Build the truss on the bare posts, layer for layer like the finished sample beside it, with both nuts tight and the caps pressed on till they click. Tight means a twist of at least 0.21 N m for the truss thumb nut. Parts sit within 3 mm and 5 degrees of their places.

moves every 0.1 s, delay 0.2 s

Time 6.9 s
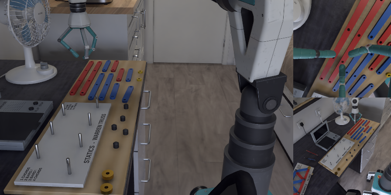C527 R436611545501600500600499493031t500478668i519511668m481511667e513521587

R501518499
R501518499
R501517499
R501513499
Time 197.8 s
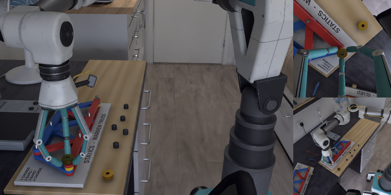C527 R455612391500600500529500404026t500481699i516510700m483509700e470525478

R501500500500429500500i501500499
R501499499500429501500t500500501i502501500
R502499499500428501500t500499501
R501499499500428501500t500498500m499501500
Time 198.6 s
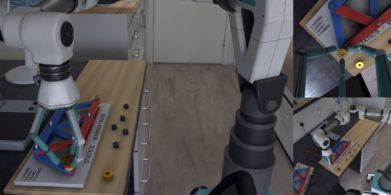C527 R455612391500600500593500537032t500477699i519511699m480512699e470528478

R501499500500429501500
R502499499501429500500
R501499499500429500500
R501499499500428500500
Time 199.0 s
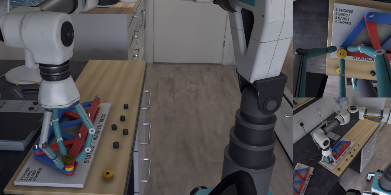C527 R455612391500600500535500594033t500477699i519511699m480512699e470529479

R501499499500428501500
R501499500500428501500
R501499499500428500500
R501499500500428500500
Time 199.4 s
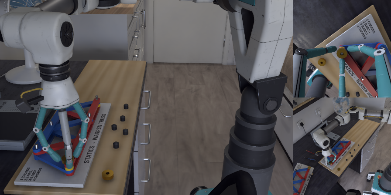C527 R455612391500600500454500589033t500477699i519511699m480512699e470530478

R501499499500428500500
R502499500500429500500
R502499499500429500500
R501499499500428500500
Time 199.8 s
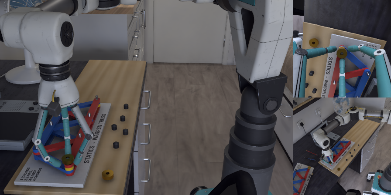C527 R455612391500600500403500525033t500477699i519511699m480512699e470530479

R501499499500428501500
R501499500500428501500
R501500500500432501500
R501499500501452500500
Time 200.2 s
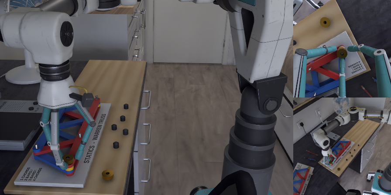C527 R455612391500600500417500445033t500477699i519511699m480512699e470531479

R501499499501474500500
hold
hold
hold
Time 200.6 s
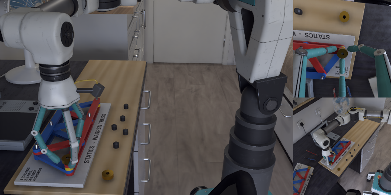C527 R455612391500600500455500410033t500477699i519511699m480512699e470531479

hold
R501499500500502500500t500504500i496497500m503498500
R501499500500504500500
R501499500500508500500t500504500i496497500m503498500
R501499499500514500500t500504501i499500500m503498501
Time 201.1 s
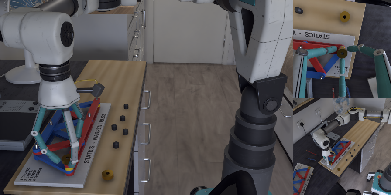C527 R455612391500600500455500411028t500480699i517510700m482511699e470531478

R501500499500532500500m503498501e500498499
R501500499500550500500t500499500m504498500
R501500499500564500500t500505498i494497498m505497498
R502499499500569500500t500512496i486492495m510494495
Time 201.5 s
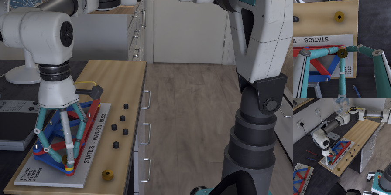C527 R455612391500600500436500423024t500482700i517509700m484509700e470531478

R502499499500571500500t500518494i480489493m516489493
R501499500500571500500t500512496i485493495m511491495
R501498500500571500500m511490495
R501498500500571500500i486494495
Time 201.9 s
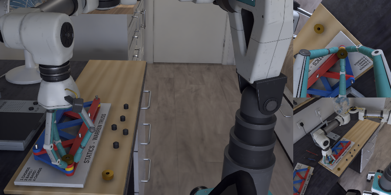C527 R455612391500600500400500492021t500484699i515507699m486510699e470530478

R501498500500571500500
R501499500500571500500
R501499500500571500500
R501498500500571500500
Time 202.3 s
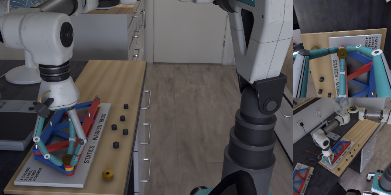C527 R455612391500600500427500568021t500483699i516508699m486510699e470530478

R501498500501572500500
R501498500501572500500i486495495m511489495
R501499500501571500500e501495497
R501499500500571500500
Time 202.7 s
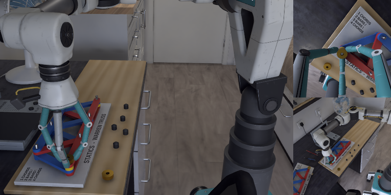C527 R455612391500600500501500600021t500483699i515507699m485509699e470530479

R502498500500571500500
R502498500500571500500
R502498499500571500500i487495496
R501498499500571500500
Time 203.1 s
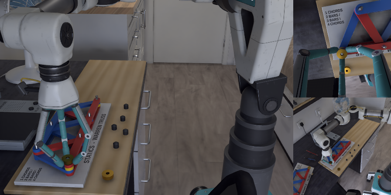C527 R455612391500600500574500567021t500483699i515508699m485509699e470528478

R501498499500572500500
R501498499500572500500
R501499499500572500500
R501499499500567500500t500512497i484495495m511486495
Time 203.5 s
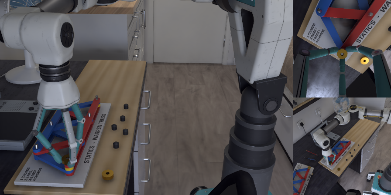C527 R455612391500600500600500491021t500483699i516507699m486510699e470527478

R501499499500548500500t500513496i481496494m512484494
R501498500500526500500t500515495i478497493m512481493
Ri476497493m512480493
Ri476498492
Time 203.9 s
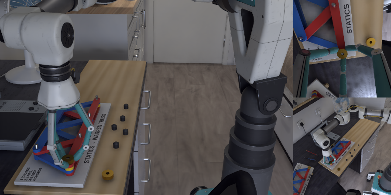C527 R455612391500600500571500430021t500484699i517505699m487511699e470526478

Rm512479492
Ri476499492m512478492
R501499499
Ri475500492m512477492
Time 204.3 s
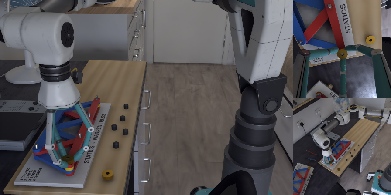C527 R455612391500600500568500427021t500484699i517505699m487511699e470526478

hold
R501498498
Ri475501492
hold
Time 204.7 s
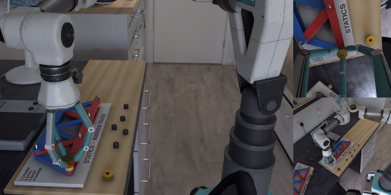C527 R455612391500600500568500427021t500484699i516506699m486510699e470526478

R501498499500501500500
hold
hold
R501499499500523500500t501516495i482492494m512479492
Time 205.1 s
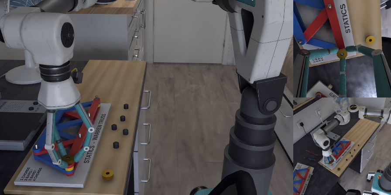C527 R455612391500600500568500427021t500484699i515508699m486510699e470526478

R501498499500542500500i485489494
R501498499500540500500i486488494
R501499500500524500500
hold
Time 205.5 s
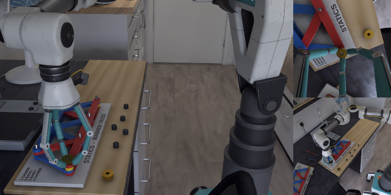C527 R455612390500600500546500411020t500483699i511512699m487509699e470526478

hold
hold
Ri483491494m509479493
R502499501501503500500t501520493i479488492m512476491
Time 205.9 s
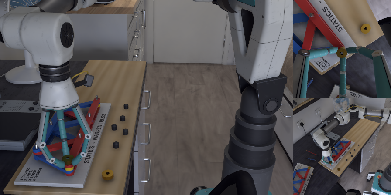C527 R455612390500600500534500406021t500482699i513510699m488509699e470526478

R502499501501507500500t501521492i479487491m513475490
R502499501500518500500
R502499501500534500500i479487491
R502499501500537500500
R502499501500527500500
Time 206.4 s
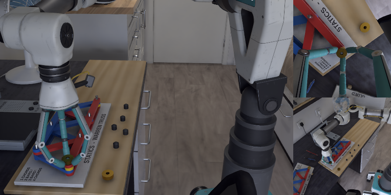C527 R455612390500600500527500404020t500482699i514509699m488509699e470525477

hold
hold
Rt501522493i477490491m510473491
hold
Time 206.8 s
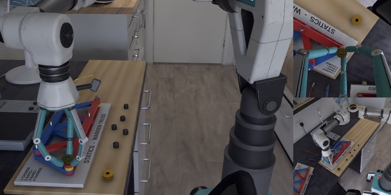C527 R455612390500600500495500400021t500481699i515507699m490511698e470525478

Rt501517495i482493494m511486494
Rt500506498i494497498m503493498
Rt500499500i501500500m499500500
Rt500498500i501500500m498499500
Rt500498500i501501500m497499500
Rt500498500i502501500m498499500
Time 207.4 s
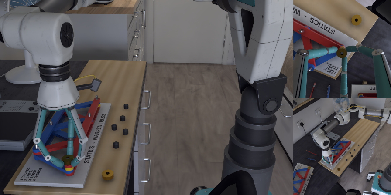C527 R455612390500600500494500400024t500480699i516508699m489514699e470525478

Rt500497500i503502500m497499500
Rt500499500m497499500
Rm497499499
Rm499499499
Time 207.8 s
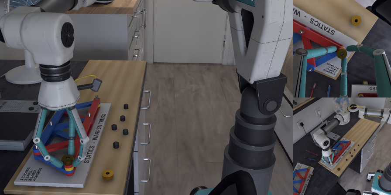C527 R455612391500600500493500400030t500477699i519509699m486514699e470525478

R501497499i501501500m499500500
R501491499m497500501
R502484499t500499500i501502500m496500501
R509479499501496500500m497499501
R518478500501491500500m498499500
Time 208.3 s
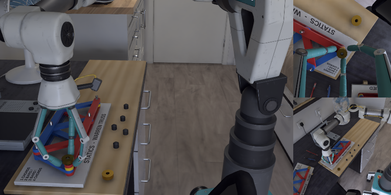C527 R455611391500600500493500400032t500477699i520510699m483513699e470524478

R526483500500484500500
R531490499500480500500m499500500
R533496499500478500500
R534501499500477500500
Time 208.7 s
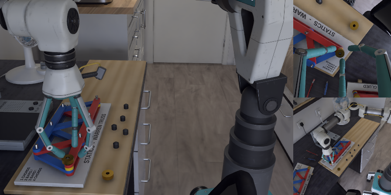C527 R460605391500600500502500400035t500476699i521512699m480512699e470521479

R533506499500477500500
R530512500500477500500
R524518500501478500500
R518523499501481500500
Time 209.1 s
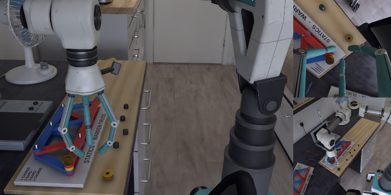C527 R470605391499600500528500404035t500476699i521512699m480512699e470520479

R511523499500487500500
R506520499500493500500
R503512500
hold
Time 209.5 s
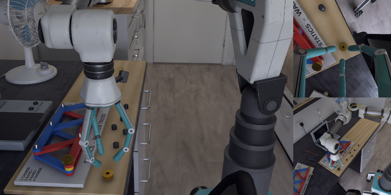C527 R477612391499600500549500413035t500476699i521512699m480512699e470523478

hold
hold
R501505499
R501510498
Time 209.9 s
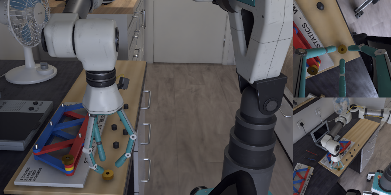C527 R478615391500600500551500414035t500476699i521512699m480512699e470525478

R501513498
R501513498
R501512499
R501511499
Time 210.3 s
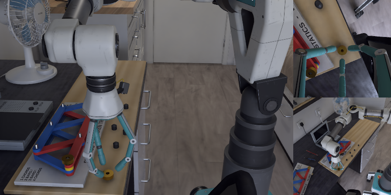C527 R477618391500600500551500414035t500476699i521512699m480512699e470527477

R501509499
R501506499
hold
R501501500
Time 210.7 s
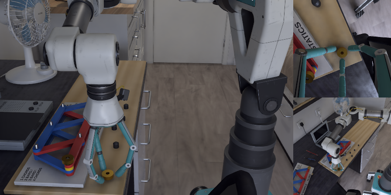C527 R477622390500600500551500414035t500476699i521512699m480512699e470529477

hold
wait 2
Rt500502500i498499500m502499500
Rt500505500i496498500m504498500
Ri496498500
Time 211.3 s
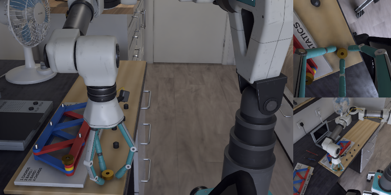C527 R477623391500600500551500414035t500476699i521512699m480512699e470530477

Rt500505500i496498500m504497500
Rt500505500i496498500m504497500
Rt500499500i496498500
Rt500503499i496497499m504498499
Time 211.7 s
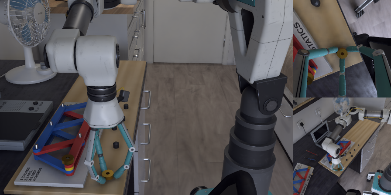C527 R477623391500600500551500414025t500482700i517509699m484510699e470530477

Rt500507497i491495496m509495496
Rt500513496i486493495m514493495
Rt500511497m513493495
R501498499i487492495
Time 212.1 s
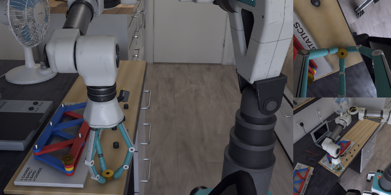C527 R477623391500600500551500414022t500483699i516509699m485509699e470530477

R502492499i487491495m513493495
R501484500500499500500t500509497
R501473502500495500500
R499466506500491500500
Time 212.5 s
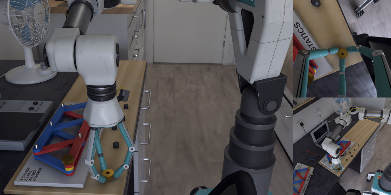C527 R478622390500600500551500414022t500483699i516509699m485509699e470529477

R497460515500486500500
R495459524500482500500e496475526
R492462535500479500500e495477536
R491469543501477500500
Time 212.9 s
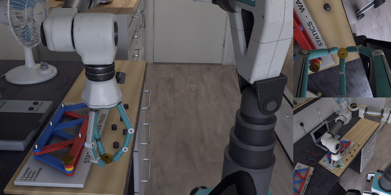C527 R477611393500600500561500420022t500483699i516509699m485509699e470524480

R489478549501477500500
R488484552501477500500
R488489553500477499500
R488492553501477500500
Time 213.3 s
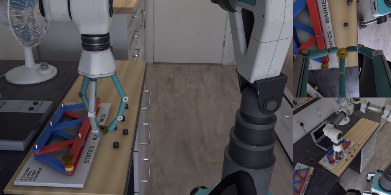C527 R473601408499600500579500439022t500483699i516509699m485509699e468517494

R488496554501477500500
R488498554501477500500
R488499554501477500500
R488499554501477500500
